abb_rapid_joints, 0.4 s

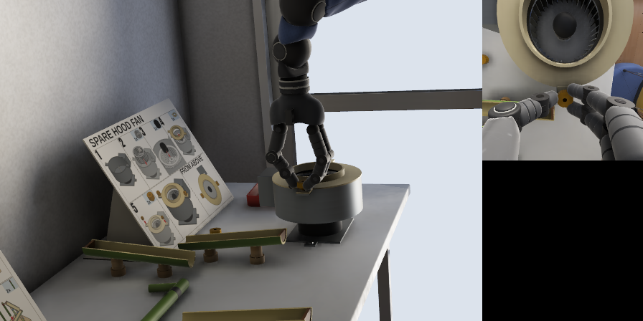R joints 125 34 -118 112 -73 23 -22, 712 -170 952, 0 0 -100, -99 -11 0, 12, tips 0 -18 176, 15 16 177, -15 18 177. Torso joints 540. Base. Camera 38 1237 1412, 48 -84 -26, -87 -48 -9
MoveAbsJ [124.5,34.3,-117.7,111.6,-73.3,23.2,-22.5], vmax, fine, tool0;
g_MoveTo 12.4;
Set_thumb [0.0,-17.9,176.0];
Set_index [15.2,16.2,177.1];
Set_middle [-15.2,17.7,177.1];
Set_torso [539.6];
Set_base [0.0,0.0,0.0];

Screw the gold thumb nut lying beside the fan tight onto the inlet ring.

MoveAbsJ [122.0,35.2,-114.2,111.1,-76.6,22.2,21.5], vmax, fine, tool0;
g_MoveTo 0.0;
Set_thumb [0.0,-7.1,171.9];
Set_index [15.2,10.3,175.1];
Set_middle [-15.2,8.8,174.2];
